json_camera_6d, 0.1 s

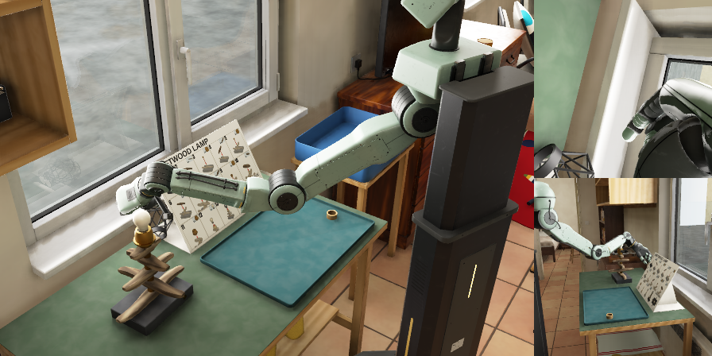R -375 89 1807, 11 17 98, -96 25 6, 48, tips 19 10 149, 20 102 150, 8 53 90, -14 49 79. Base. Camera 1196, 0 -85 -53
{"arm": {"position": [-0.375, 0.089, 1.807], "rotation": [0.239, 0.951, -0.196, -0.965, 0.255, 0.062], "gripper": 0.048, "thumb": [0.019, 0.010, 0.149], "index": [0.020, 0.102, 0.150], "middle": [0.008, 0.053, 0.090], "ring": [-0.014, 0.049, 0.079]}, "base": [0.000, 0.000, 0.000]}

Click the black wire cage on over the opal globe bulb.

{"arm": {"position": [-0.374, 0.094, 1.811], "rotation": [0.238, 0.951, -0.197, -0.965, 0.254, 0.062], "gripper": 0.048, "thumb": [0.019, 0.010, 0.149], "index": [0.020, 0.102, 0.150], "middle": [0.008, 0.053, 0.089], "ring": [-0.014, 0.049, 0.080]}, "base": [0.000, 0.000, 0.000]}
